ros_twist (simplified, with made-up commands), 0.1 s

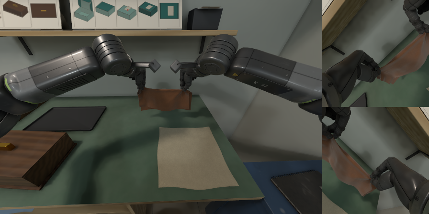R 621 -105 203, 31 0 -95, 93 23 30, 0, tips 15 34 124, 23 45 124, 6 43 124, -10 43 56, -22 42 51. L 621 85 206, 32 1 -95, -93 18 -31, 0, tips 20 -39 123, 20 -53 126, 5 -36 119, -10 -43 56, -22 -42 51. Base. Head 0 26. Camera 176 -2 412, 81 0 -59, 0 -100 0

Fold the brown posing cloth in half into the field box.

right_twist: {linear: {x: 0.000, y: 0.000, z: 0.000}, angular: {x: 0.00, y: 0.00, z: 0.00}}
right_gripper: {position: 0.000}
right_thumb: {thumb_x: 0.000, thumb_y: 0.000, thumb_z: 0.000}
right_index: {index_x: 0.000, index_y: 0.000, index_z: 0.000}
right_middle: {middle_x: 0.000, middle_y: 0.000, middle_z: 0.000}
right_ring: {ring_x: 0.000, ring_y: 0.000, ring_z: 0.000}
right_little: {little_x: 0.000, little_y: 0.000, little_z: 0.000}
left_twist: {linear: {x: 0.000, y: 0.000, z: 0.000}, angular: {x: 0.00, y: 0.00, z: 0.00}}
left_gripper: {position: 0.000}
left_thumb: {thumb_x: 0.000, thumb_y: 0.000, thumb_z: 0.000}
left_index: {index_x: 0.000, index_y: 0.000, index_z: 0.000}
left_middle: {middle_x: 0.000, middle_y: 0.000, middle_z: 0.000}
left_ring: {ring_x: 0.000, ring_y: 0.000, ring_z: 0.000}
left_little: {little_x: 0.000, little_y: 0.000, little_z: 0.000}
cmd_vel: {linear: {x: 0.002, y: 0.135}, angular: {z: 0.01}}
head: {pan: 0.00, tilt: 0.00}
